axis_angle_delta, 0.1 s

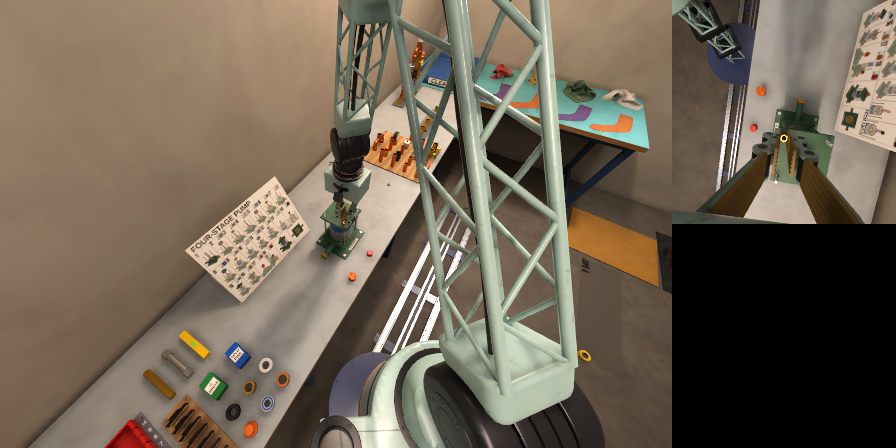R 586 153 1030, 0 0 -100, 55 83 0, 12. Base. Head -2 55. Camera 52 207 1762, 58 -2 -82, -4 -100 0

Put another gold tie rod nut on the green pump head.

position: 0.0 0.0 -0.8; gripper: 0.0
base: 0.0 0.0 0.0
